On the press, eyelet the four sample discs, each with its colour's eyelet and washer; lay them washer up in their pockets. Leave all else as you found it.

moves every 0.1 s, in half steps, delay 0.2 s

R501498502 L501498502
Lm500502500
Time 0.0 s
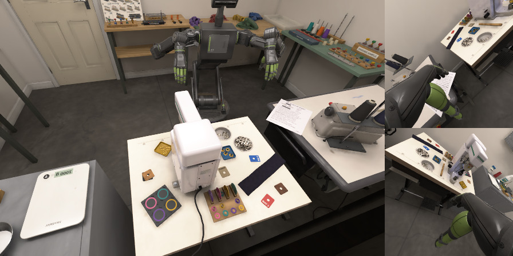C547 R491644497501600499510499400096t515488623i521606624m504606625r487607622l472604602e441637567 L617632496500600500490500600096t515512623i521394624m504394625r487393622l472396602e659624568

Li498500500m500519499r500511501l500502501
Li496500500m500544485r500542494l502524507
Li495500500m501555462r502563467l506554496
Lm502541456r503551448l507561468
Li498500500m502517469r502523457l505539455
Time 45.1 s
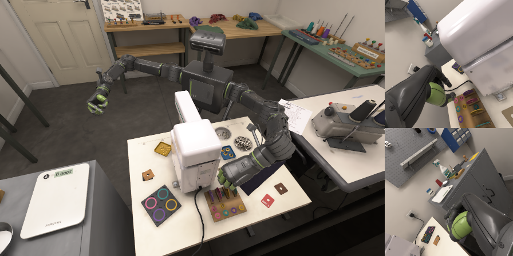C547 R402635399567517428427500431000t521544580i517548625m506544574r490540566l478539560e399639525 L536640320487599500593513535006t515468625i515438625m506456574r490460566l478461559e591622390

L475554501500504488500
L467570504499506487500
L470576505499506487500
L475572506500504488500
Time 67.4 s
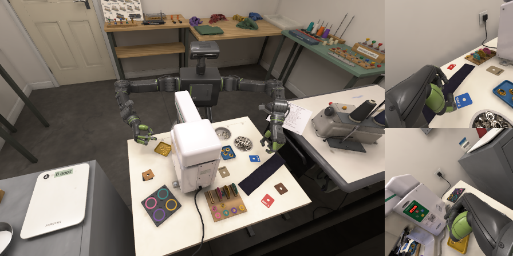C547 R461660383595517474474500404000t521544580i517548625m506544574r490540566l478539560e392664488 L598666372467591474489524596016t517475606i517432607m506457574r490460566l479461559e633648480

L538500478507500500500
L521498492
hold
hold
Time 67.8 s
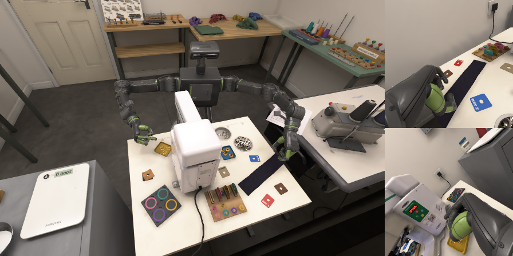C547 R461660383595517474474500403000t521544580i517548625m506544574r490540566l478539560e392664488 L608667366465592483490514598016t517475606i517431608m506457574r490460566l479461559e625650471

hold
L501496502
R501488502e500490500 L501486502e497484499
R501470502e500474500 L501470502e497470499
R501454502e502462499 L500456500e496460498
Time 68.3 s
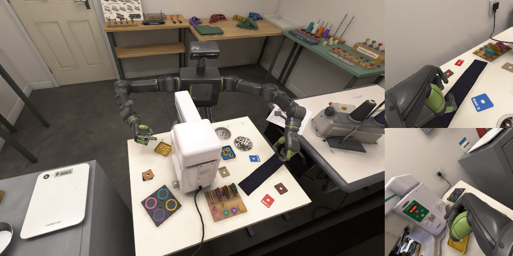C547 R461660383595517474474500403000t521544580i517548625m506544574r490540566l478539560e392664488 L609667366465592483490515598016t517475606i517431608m506457574r490460566l479461559e624650471

R501450502e502456499 L501452502e496458498
R501454502e500460500 L501454502e496460498
R501464502e500466500 L501464502e502466499
R501480502e498474501 L501480502e506474501
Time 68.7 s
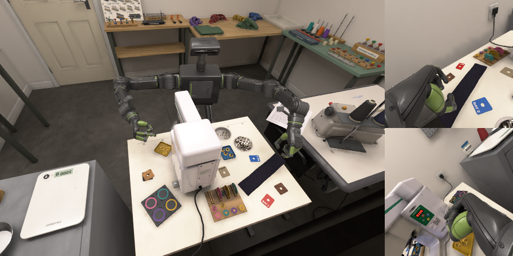C547 R461652383595517474474500403000t521544580i517548625m506544574r490540566l478539560e393657488 L609659366466592483490515598016t517475606i517431608m506457574r490460566l479461559e623642470

L501494502
hold
hold
hold
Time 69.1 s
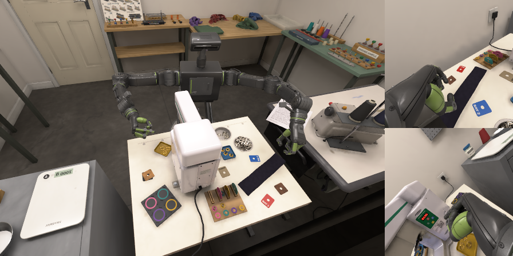C547 R461648383595517474474500403000t521544580i517548625m506544574r490540566l478539560e392651488 L609654366466592482490515598016t517475606i517431608m506457574r490460566l479461559e624636471

hold
B503501494
B511505482
R500498500 B521509466
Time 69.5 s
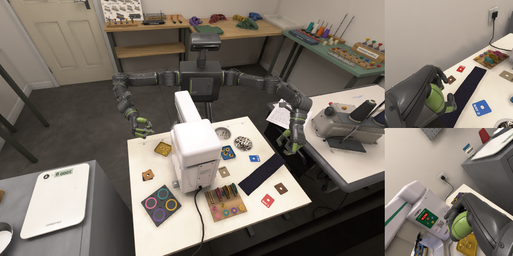C547 R461648383595517474474500404000t521544580i517548625m506544574r490540566l478539560e392651488 L609654366466592482490515598016t517475606i517431608m506457574r490460566l479461559e624636471

L502504496 B529512451
B536513440
B540515434
B541515432
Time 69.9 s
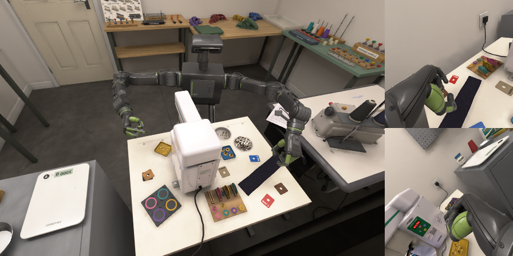C547 R449648381591517463463500407000t521544580i517548625m506544574r490540566l478539560e393651493 L593654347464592486501515599016t517475606i517431608m506457574r490460566l479461559e622636453

B539515433
B535513440
B529511451
B522508464
